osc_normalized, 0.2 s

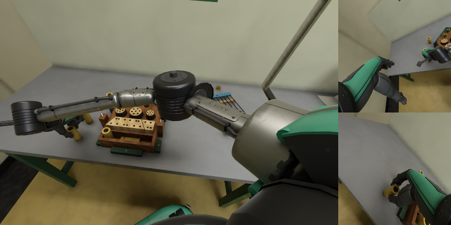R 532 132 66, 1 3 -100, 97 -24 1, 24, tips 15 28 124, 24 66 126, 6 67 125, -10 42 58, -22 41 53. L 410 331 396, 0 0 -100, -99 16 0, 96, tips 15 12 123, 21 -106 124, 4 -106 125, -13 -107 122, -28 -104 102. Base. Head -28 43. Camera 114 -38 505, 58 -34 -74, -46 -88 5

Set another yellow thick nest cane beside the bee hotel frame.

[0.001, 0.000, -0.010, 0.000, 0.000, 0.000, 0.82, 0.000, 0.000, 0.000, 0.000, 0.000, 0.000, 0.000, 0.000, 0.000, 0.001, -0.002, 0.008, 0.000, 0.000, 0.000, 0.000, 0.000, 0.000, 0.000, 0.000, 0.000, -1.00, 0.000, 0.000, 0.000, 0.000, 0.000, 0.000, 0.000, 0.000, 0.000, 0.000, 0.000, 0.000, 0.000, 0.000, 0.000, 0.000, 0.000, 0.000, 0.000, 0.000]
